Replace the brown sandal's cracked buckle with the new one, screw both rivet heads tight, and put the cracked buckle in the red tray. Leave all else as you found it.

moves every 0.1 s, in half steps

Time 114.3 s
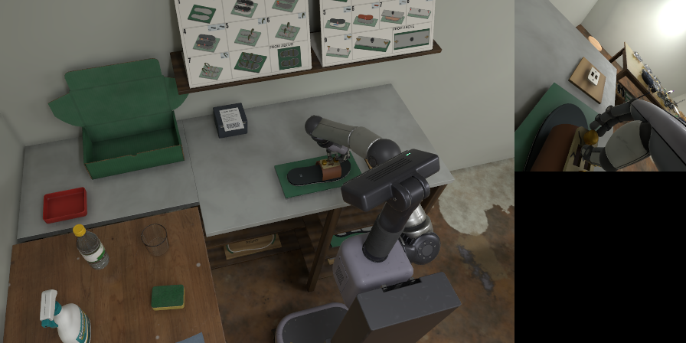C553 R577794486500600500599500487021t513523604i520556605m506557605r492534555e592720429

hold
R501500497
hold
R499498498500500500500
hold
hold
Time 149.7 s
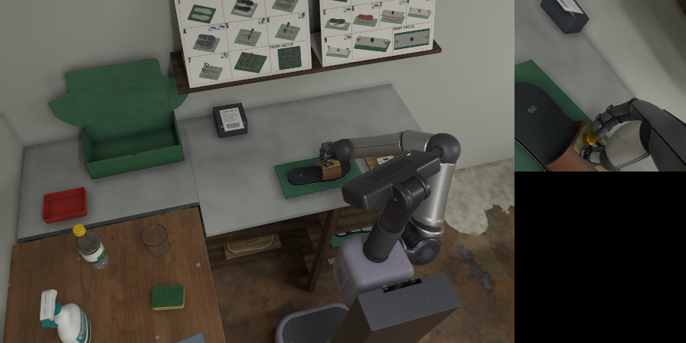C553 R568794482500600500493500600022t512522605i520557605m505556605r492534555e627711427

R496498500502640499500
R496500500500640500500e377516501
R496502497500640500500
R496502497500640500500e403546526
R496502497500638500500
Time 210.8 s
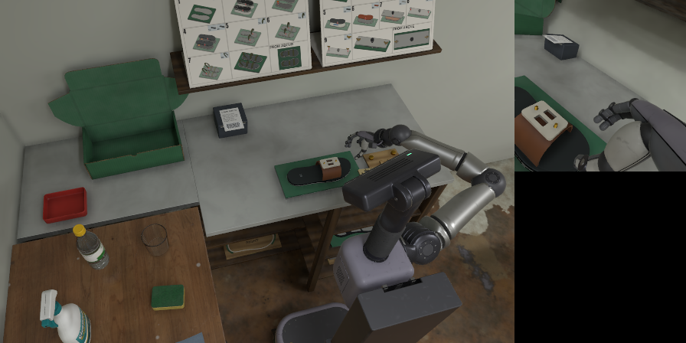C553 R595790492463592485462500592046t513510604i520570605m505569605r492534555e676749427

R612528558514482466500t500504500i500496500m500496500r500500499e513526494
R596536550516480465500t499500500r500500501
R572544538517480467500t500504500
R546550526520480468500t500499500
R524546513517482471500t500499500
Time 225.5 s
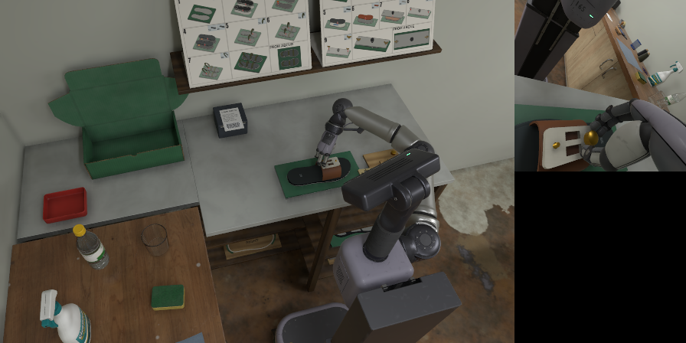C553 R567794483500600500452500412021t512522604i520556605m506556605r492534555e632751455

R498498496500420500500
hold
R501498497501484497500
hold
hold
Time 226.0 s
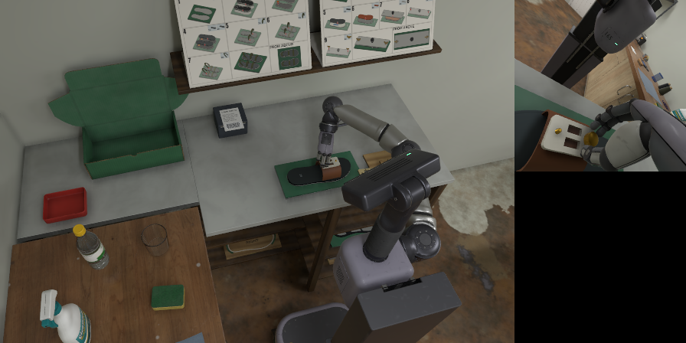C553 R567794483500600499478499403021t512522604i520556605m506556605r492534555e622752456

R497500499502500499500
Rt500504500i500496500m500496500
R496500497502502499500
Rt500504500i500496500m500496500
R498498496t500504500i500496500m500496500
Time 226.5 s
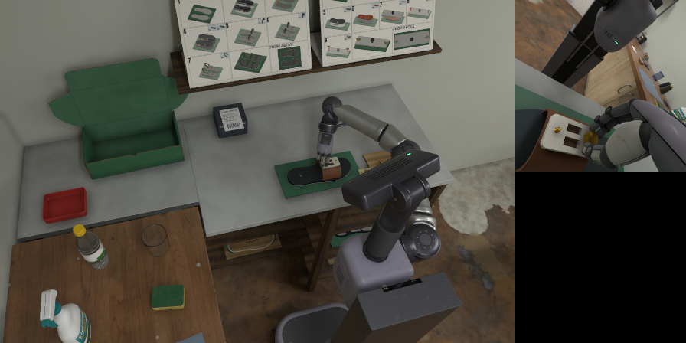C553 R567795483500600500477500403014t512526604i520553605m506552605r492534555e622752456

R499498498500504500500i500499500m500499500
Rt501507498i499497499m500498499r500500498
R499498498500518500500t501510496i499496498m499497498
R501498497502544499500r500500497e546502497
R501498497503578501500t501510497i499494498m500495498
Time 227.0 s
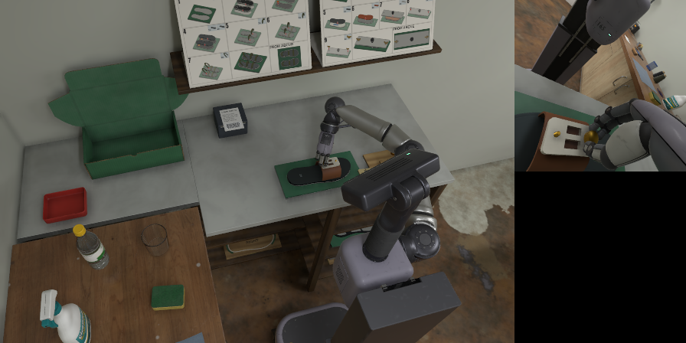C553 R567795483501600501462501408011t512528603i520552605m505551604r492534553e625751456

R501498497503608501500r500500498
R501498497501626502500r500500498
R500498496499636503500r500500498
R500498496499638503500e600464450
R500498496500638504500r500500498
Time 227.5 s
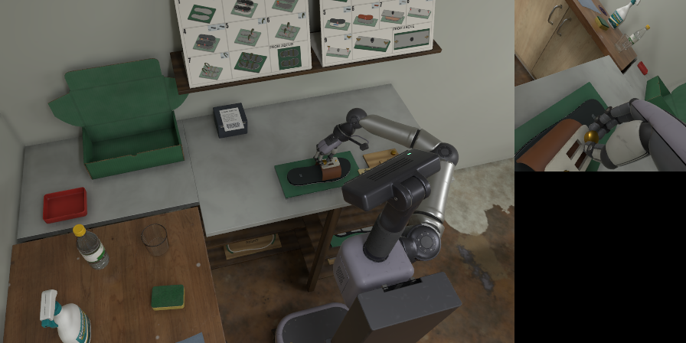C553 R567795483502600501403502477011t512528604i520552605m506551604r492534550e647746450

R498498496502634504500
R497498495502626504500
R496498496501618502500r500501498
R496498496501612502500
R496498496501610502500
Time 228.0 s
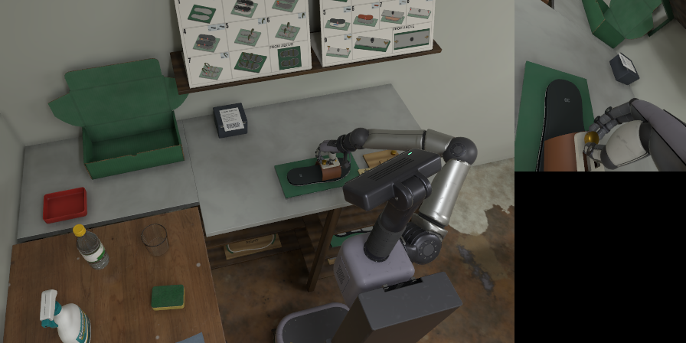C553 R567795483501600500422501563011t511527604i520551605m506551604r492535548e648726437

R498498496503614501500
R499498498503624501500t505510497r500501499e324400402
R500498500503634501500
R500498500504638498500
R498498501504640498500e362502466
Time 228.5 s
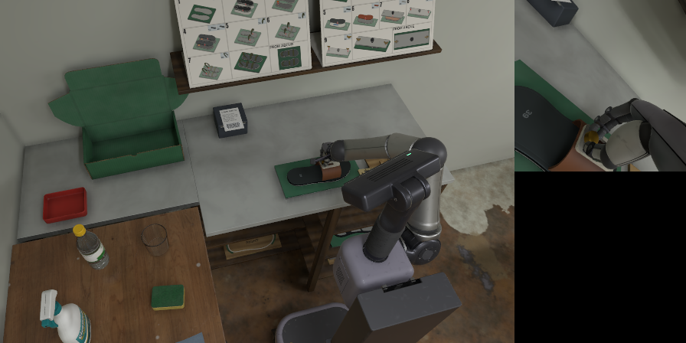C553 R567795483500600499505501600011t513528604i520551605m506551604r492536547e614706419

R497498499504640498500
R497500499502640499500e404538519
R497500499500640500500e430552548
R497500499500640500500e449564568
R497500499499640498500e459572574
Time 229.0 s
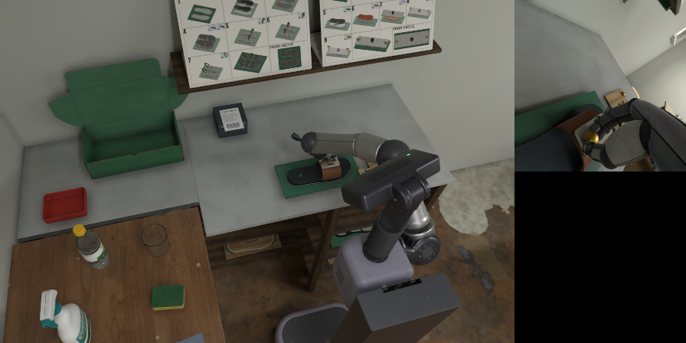C553 R567795483499600501589500545011t513527604i520551605m506550604r492536547e595714423

R497500499499636498500
R497500499499624498500
R499500498499600498500e479556544
R499500498499562498500
hold
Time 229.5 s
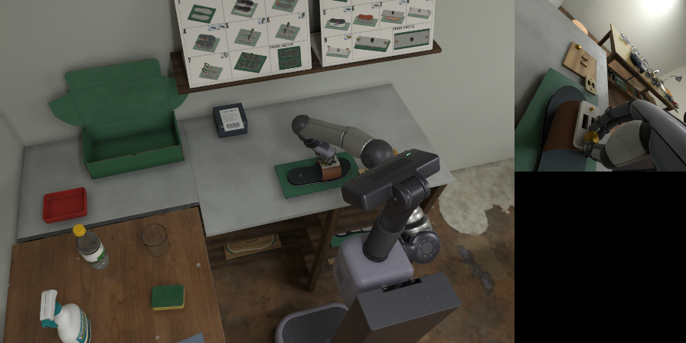C553 R567795483501600501596500473011t513527604i520551605m506550604r492536547e589726435

hold
R499500498500502500500t501510497m499496499
Rt501508498i499496499m499498499
Rt501507498
Rt501505499i500497500m500498500
Rt500502500i500499500m500499500
Rt500499500i500500499m501500500
R500498500500498500500t500498500i500502500m500502500
R500498500500492500500t500497500i500503500m500503500
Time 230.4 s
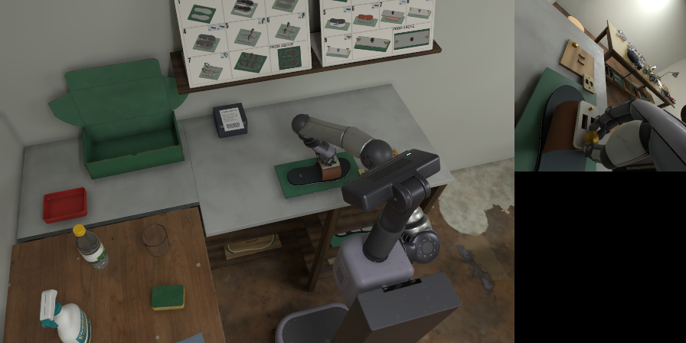C553 R567795483501600501596500471014t512526604i520553605m505552605r492536547e589727435

R499498498500466500500
R499498498500436500500i500501500
R500496496500402500500m500502500r500499502e523446462
R500496496500380500500t500499500i500501500r500499504
R501496497500366500500t500498500m500502500r500498505e558434455
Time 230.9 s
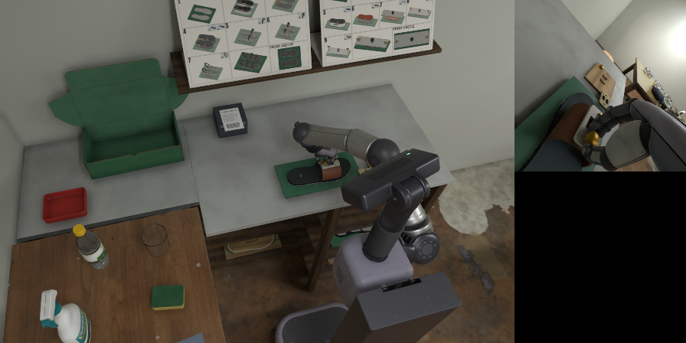C553 R567795483500600501598500521019t512524604i520555605m505555605r492535548e592719429

R501496497499362498500r500499505
R500496496499360498500i500501500r500499505e588448470
R500496496500360500500
R498498496500360500500e615472494
R498498496500362500500r500500501
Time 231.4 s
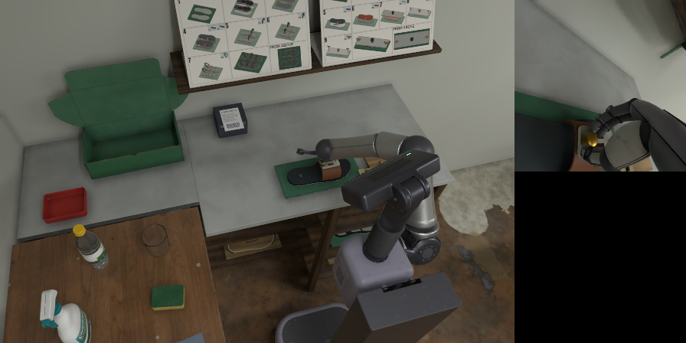C553 R567794483500600500531500595021t512522604i520556605m505556605r492534555e611708423

R498498496500362500500
R499498498500362500500e649542544
R502500499500370500500e655576561
R503500501500382500500
R502500504500390500500
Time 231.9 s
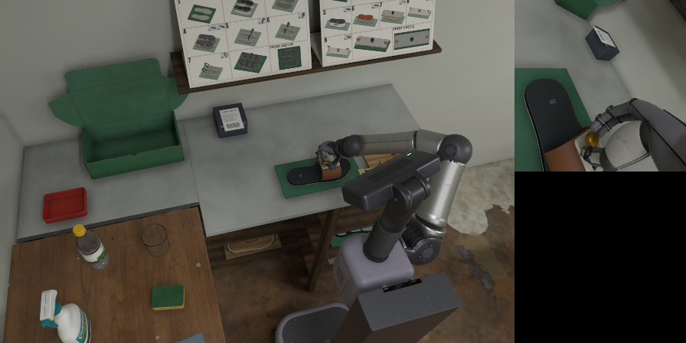C553 R567794482501600500437501578022t512522604i520556605m505556605r492534555e641718432

R502498504500392500500
R501500502500388500500
R501500502500380500500
R501500502500370500500
R498498501499364503500
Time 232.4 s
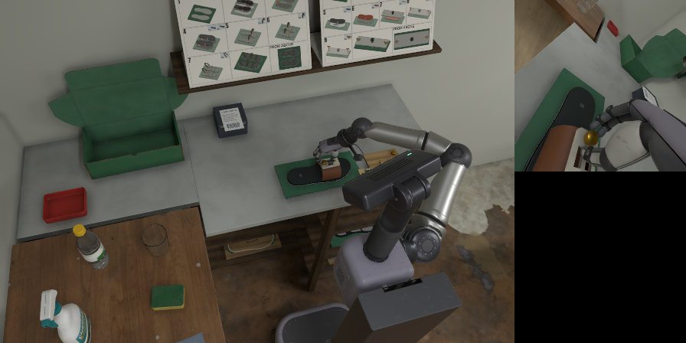C553 R568795483502600500400502504022t512522604i520556605m505556605r492534555e652742445

R497498499499360503500e426560557
R496498497499358503500
R496500497500360500500
R496500497500370500500
R496500497499386498500
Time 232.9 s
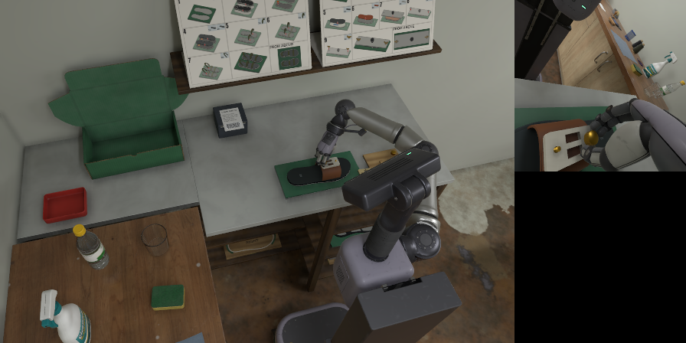C553 R567794483500600500445500416022t512522604i520556605m505556605r492534555e632751455

R496498497499420498500
hold
hold
R501498497
hold
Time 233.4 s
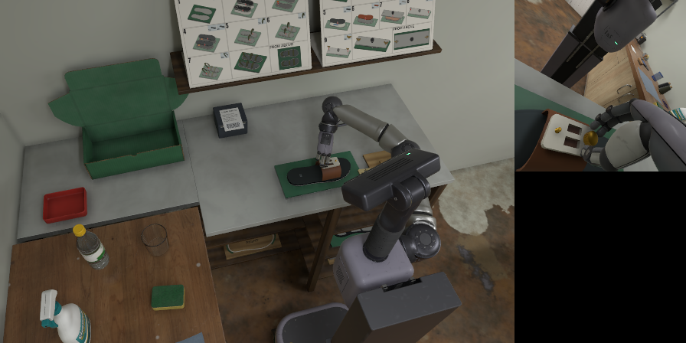C553 R567794483500600500477500403022t512522604i520556605m505556605r492534555e622752456

R499498498502500499500
Rt500504500i500495500m500496500
hold
Rt500504500i500495500m500496500
R498500496502502499500t500504500i500499500m500496500
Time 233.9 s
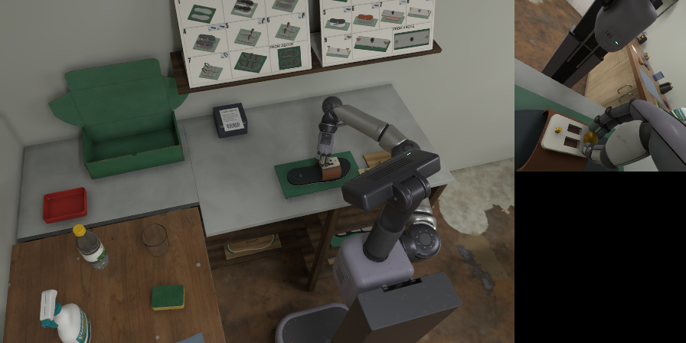C553 R567794483500600500477500403014t512526604i520553606m505553605r492534555e622752456

Rt501502499i500498499m500499499
R499500498500504500500t501506498i499496499m500498499r500500498
R499498498500516500500t501509497i499494498m500497498
R499498498500546500500r500500497e542506499
R501498497501578502500t500505499i499496499m500497499
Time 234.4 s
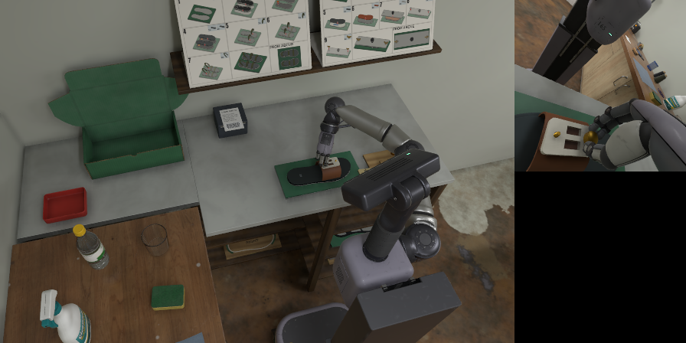C553 R567795483501600501462501408011t512528604i520551605m505552604r492534553e625751456

R501500497501608502500t501505499r500500498
R501498497501626502500r500500498
R501498497501636502500t502507498i499495499m500496499r500500498
R501498497499638503500t502508498r500500498
R498500496500638504500i499494498r500500498e578452446
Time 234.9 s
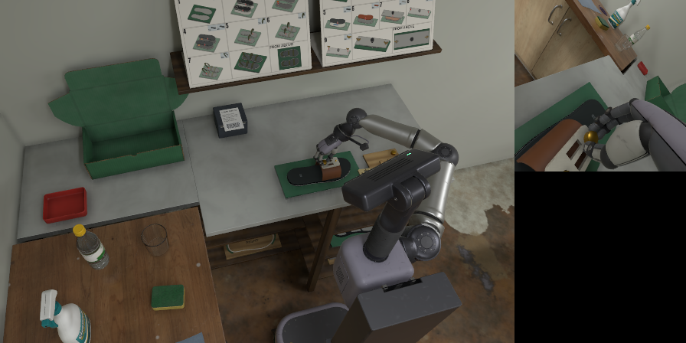C553 R567795483502600501403502477011t512528604i520552606m505552605r492534550e647747450

R498500496500634504500r500501498
R498500496502624504500
R496500496501616502500r500501499
R496500496501612502500
R496500497501610502500
